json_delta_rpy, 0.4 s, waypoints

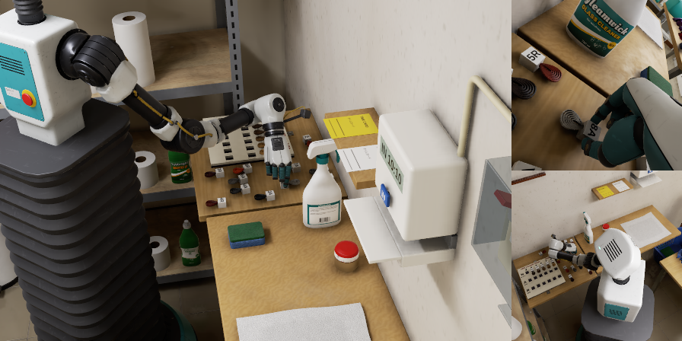R 387 -463 844, -3 -3 -100, -76 -65 4, 10, tips 15 28 125, 15 62 126, 6 43 74, -10 40 65, -21 39 59. Base. Camera -1058 -1338 2092, 67 46 -58, 53 -85 -5

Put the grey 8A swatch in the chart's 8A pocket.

{"arm": {"position": {"x": 5.0, "y": 9.7, "z": 30.1}, "rotation": {"roll": 0.1, "pitch": 0.1, "yaw": 11.0}, "grip": 0.00, "thumb": {"thumb_x": 0.9, "thumb_y": 14.6, "thumb_z": -4.0}, "index": {"index_x": 2.2, "index_y": -13.7, "index_z": -5.3}, "middle": {"middle_x": 0.0, "middle_y": 0.0, "middle_z": -3.0}, "ring": {"ring_x": 0.0, "ring_y": 0.0, "ring_z": -3.0}, "little": {"little_x": 1.0, "little_y": 0.0, "little_z": -3.3}}, "base": {"forward": 0.0, "left": 0.1, "turn_left": 0.0}}
